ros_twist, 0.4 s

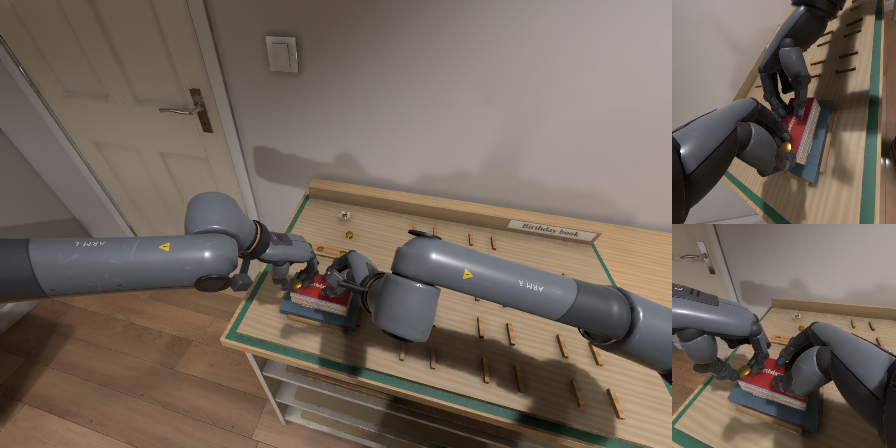R 457 25 93, 14 60 -79, 97 -23 0, 14, tips 17 32 124, 25 62 124, 6 62 125, -13 40 66. L 461 90 89, -1 1 -100, -53 85 1, 17, tips 17 -30 124, 25 -63 125, 6 -63 125, -13 -40 66. Base. Camera 132 2 558, 73 2 -68, 3 -100 0

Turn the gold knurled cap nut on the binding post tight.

right_twist: {linear: {x: 0.000, y: 0.000, z: 0.000}, angular: {x: 0.00, y: 0.00, z: 0.00}}
right_gripper: {position: 0.015}
right_thumb: {thumb_x: 0.000, thumb_y: 0.000, thumb_z: 0.000}
right_index: {index_x: 0.000, index_y: 0.000, index_z: 0.000}
right_middle: {middle_x: 0.000, middle_y: 0.000, middle_z: 0.000}
right_ring: {ring_x: 0.000, ring_y: 0.000, ring_z: 0.000}
left_twist: {linear: {x: 0.001, y: -0.001, z: 0.000}, angular: {x: -0.01, y: -0.01, z: 0.76}}
left_gripper: {position: 0.000}
left_thumb: {thumb_x: 0.001, thumb_y: -0.010, thumb_z: -0.003}
left_index: {index_x: -0.001, index_y: 0.003, index_z: -0.002}
left_middle: {middle_x: 0.000, middle_y: 0.005, middle_z: -0.003}
left_ring: {ring_x: 0.000, ring_y: 0.000, ring_z: 0.000}
cmd_vel: {linear: {x: 0.000, y: 0.000}, angular: {z: 0.000}}
